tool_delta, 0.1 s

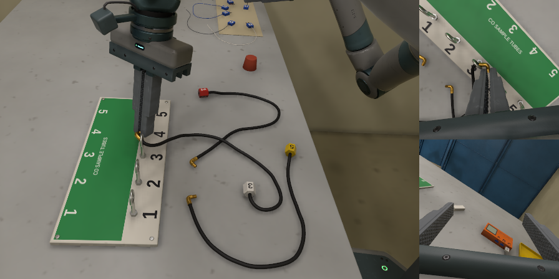R 104 291 945, -96 7 -25, -26 -37 89, 128. L -84 411 481, -9 99 -14, -82 0 57, 5. Camera 463, 5 67 74, 100 -8 0

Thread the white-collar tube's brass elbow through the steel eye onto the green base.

R500500500 L500513502499498509495
